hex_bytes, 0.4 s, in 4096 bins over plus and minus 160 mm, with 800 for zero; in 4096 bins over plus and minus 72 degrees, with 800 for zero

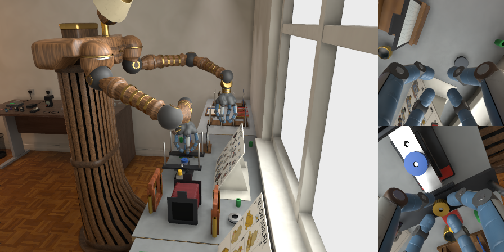R -29 715 1556, 1 100 -1, -14 1 99, 37, tips 0 -28 179, 28 0 179, 0 29 179, -29 0 179. L 227 598 1755, 0 100 -1, 46 1 89, 38, tips 0 29 179, 29 0 179, 0 -29 179, -29 0 179. Base. Camera 835, -1 34 94, 100 2 0

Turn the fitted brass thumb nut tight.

8018078017F67FF331CEA800800800800800800800800800800800800800800800800800800CD9800800800800800800800800800800800800800800800
